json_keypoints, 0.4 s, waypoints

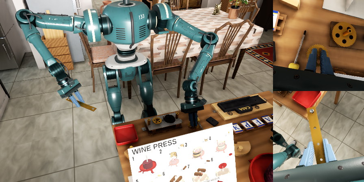R 339 -351 147, 35 36 -86, 71 -70 -1, 24. L 571 220 50, 51 -1 -86, -1 -100 0, 11. Base. Camera 1154 -261 816, -76 21 -61, 28 96 -1
{"right": {"points": [296.0, -394.9, 250.7, 323.1, -335.8, 147.4, 354.0, -366.6, 147.2]}, "left": {"points": [510.1, 221.3, 154.0, 570.6, 205.0, 50.5, 571.0, 235.5, 50.4]}, "base": [0.0, 0.0, 0.000]}

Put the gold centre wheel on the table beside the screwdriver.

{"right": {"points": [297.0, -395.2, 251.2, 331.1, -343.8, 147.7, 346.1, -358.3, 147.6]}, "left": {"points": [510.6, 222.0, 143.1, 571.0, 210.4, 39.5, 571.4, 230.4, 39.5]}, "base": [-0.1, 0.2, 0.000]}
